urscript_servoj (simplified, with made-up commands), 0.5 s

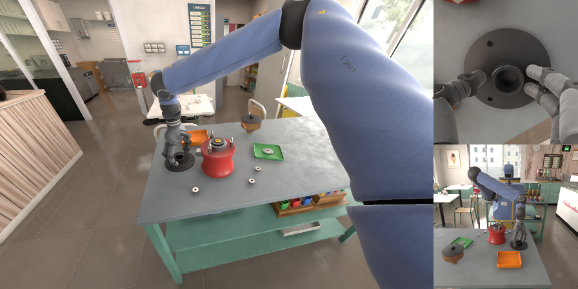R joints 122 7 -119 99 -61 27 41, 728 103 872, 0 0 -100, -76 65 0, 62, tips 0 -43 177, 15 41 178, -15 41 178. Torso joints 502. Camera 144 -13 1336, 82 -10 -57, -12 -99 0
servoj([2.1264, 0.1223, -2.0744, 1.7276, -1.0648, 0.4761, 0.7214])
rq_move(152)
set_thumb([0.000, -0.043, 0.177])
set_index([0.015, 0.041, 0.178])
set_middle([-0.015, 0.041, 0.178])
set_torso([0.502])

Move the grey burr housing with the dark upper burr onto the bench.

servoj([2.2244, 0.1329, -2.0491, 1.7072, -1.1015, 0.5867, 0.6294])
rq_move(100)
set_thumb([0.000, -0.058, 0.177])
set_index([0.015, 0.057, 0.178])
set_middle([-0.015, 0.057, 0.178])
